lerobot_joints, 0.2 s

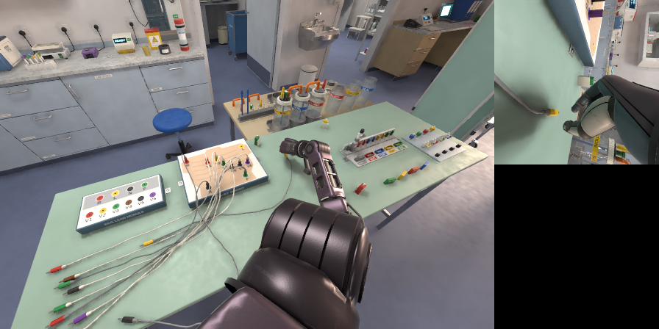R joints -20 32 61 85 59 -52 -90, 267 -654 896, 18 -68 -71, 97 26 0, 8, tips 12 25 105, 13 54 105, 6 36 62, -8 34 55, -18 33 50. Torso joints 727. Base. Head -56 48. Camera 93 -70 1448, 37 -56 -74, -83 -55 0
{"j1.pos": -19.7, "j2.pos": 32.3, "j3.pos": 60.9, "j4.pos": 85.4, "j5.pos": 59.3, "j6.pos": -51.8, "j7.pos": -90.1, "grip.pos": 10, "thumb_x.pos": 12.4, "thumb_y.pos": 24.7, "thumb_z.pos": 104.8, "index_x.pos": 12.8, "index_y.pos": 53.8, "index_z.pos": 105.3, "middle_x.pos": 5.5, "middle_y.pos": 36.2, "middle_z.pos": 62.2, "ring_x.pos": -8.3, "ring_y.pos": 33.8, "ring_z.pos": 55.4, "little_x.pos": -18.3, "little_y.pos": 33.0, "little_z.pos": 49.6, "t1.pos": 727.5, "forward.pos": 0.0, "left.pos": 0.0, "turn_left.pos": 0.0, "pan.pos": -56.5, "tilt.pos": 47.6}

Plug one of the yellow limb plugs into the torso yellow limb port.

{"j1.pos": -20.9, "j2.pos": 34.4, "j3.pos": 61.3, "j4.pos": 81.4, "j5.pos": 68.1, "j6.pos": -53.3, "j7.pos": -98.8, "grip.pos": 10, "thumb_x.pos": 12.4, "thumb_y.pos": 24.7, "thumb_z.pos": 104.8, "index_x.pos": 12.2, "index_y.pos": 53.8, "index_z.pos": 105.4, "middle_x.pos": 5.5, "middle_y.pos": 36.2, "middle_z.pos": 61.9, "ring_x.pos": -8.3, "ring_y.pos": 33.9, "ring_z.pos": 55.7, "little_x.pos": -18.0, "little_y.pos": 33.0, "little_z.pos": 49.2, "t1.pos": 727.5, "forward.pos": 0.1, "left.pos": 0.1, "turn_left.pos": 0.0, "pan.pos": -56.4, "tilt.pos": 47.6}
